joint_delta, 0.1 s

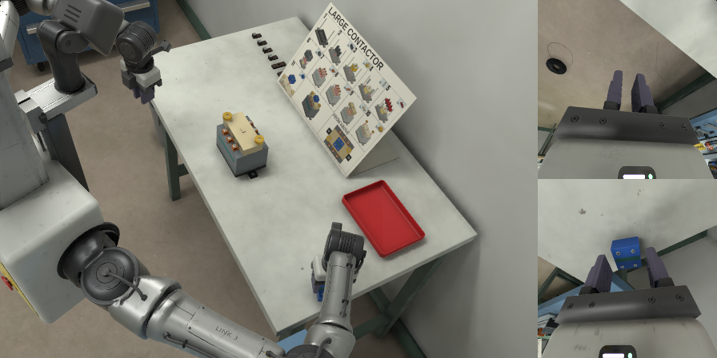R joints 104 78 -117 109 88 -76 -19, 432 -464 48, 0 0 -100, 76 -65 0, 54. L joints 114 48 -109 122 103 -81 72, 431 198 175, 0 0 -100, 2 -100 0, 18. Torso joints 232. Base. Camera -124 -655 1188, 48 35 -81, 69 -72 9

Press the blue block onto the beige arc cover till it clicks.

R497499499499498504500500 B500500500
